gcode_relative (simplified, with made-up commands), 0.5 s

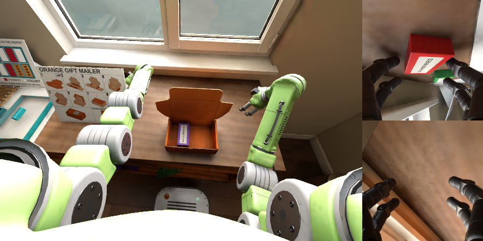R 556 -300 152, 47 1 -88, -74 56 -39, 80, tips 18 -48 146, 18 48 147, -18 48 146, -18 -48 147. L 737 411 32, 24 67 -70, -90 43 10, 70, tips 18 43 147, 18 -43 147, -18 -43 147, -18 43 147. Base. Head 4 59. Camera 103 5 697, 51 4 -86, 8 -100 0

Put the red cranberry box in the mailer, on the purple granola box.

T1 G91 G1 X0.0 Y0.0 Z0.0 A0.0 B0.0 C0.0 S79.8
T2 G91 G1 X0.5 Y-0.2 Z0.5 A0.0 B0.0 C0.0 S42.1
T2 M100 (thumb) 0.0 -15.6 0.1
T2 M100 (index) 0.0 15.2 0.0
T2 M100 (middle) 0.0 14.3 0.0
T2 M100 (ring) 0.0 -14.3 0.0
